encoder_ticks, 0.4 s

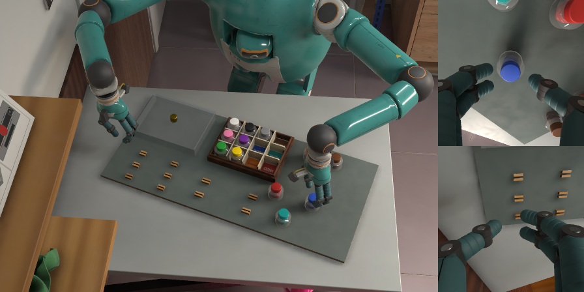R joints 104 55 -61 76 93 -97 -48, 596 -180 145, -1 8 -100, -5 100 8, 21, tips 0 -20 145, 12 19 146, -12 18 146. L joints 83 86 -58 101 -86 88 -96, 497 366 78, -1 0 -100, -66 -75 0, 42, tips 0 30 145, 12 -29 147, -12 -29 146. Torso joints 407. Base. Camera 1479 630 1577, -53 -30 -79, -45 89 -3
3234,2676,1352,2916,3105,939,1500,21,0,-20,145,12,19,146,-12,18,146,2994,3023,1394,3195,1065,3045,961,42,0,30,145,12,-29,147,-12,-29,146,407,0,0,2048

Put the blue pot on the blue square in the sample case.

3234,2675,1352,2916,3105,939,1499,22,0,-21,145,12,19,146,-12,19,146,2983,3019,1390,3195,1056,3032,963,32,0,25,145,12,-24,147,-12,-24,146,407,0,0,2048
